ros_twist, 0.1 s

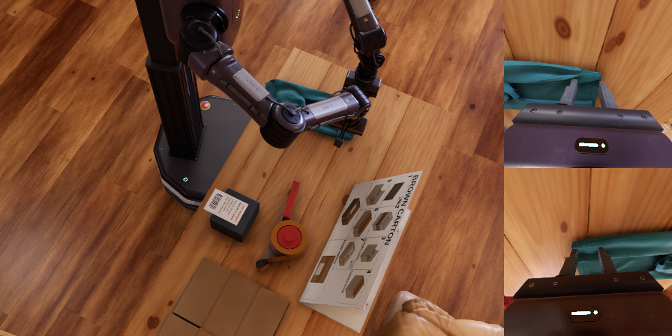R 515 -137 29, 3 23 -97, -99 15 0, 39. L 537 -31 35, -4 -22 -97, 99 -16 0, 40. Base. Camera 374 -1056 1624, -8 41 -91, 98 19 0

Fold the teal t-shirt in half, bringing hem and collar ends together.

right_twist: {linear: {x: 0.001, y: 0.003, z: -0.023}, angular: {x: 0.00, y: 0.00, z: 0.00}}
right_gripper: {position: 0.039}
left_twist: {linear: {x: -0.001, y: 0.001, z: -0.025}, angular: {x: 0.00, y: 0.00, z: 0.00}}
left_gripper: {position: 0.037}
cmd_vel: {linear: {x: 0.000, y: 0.000}, angular: {z: 0.00}}
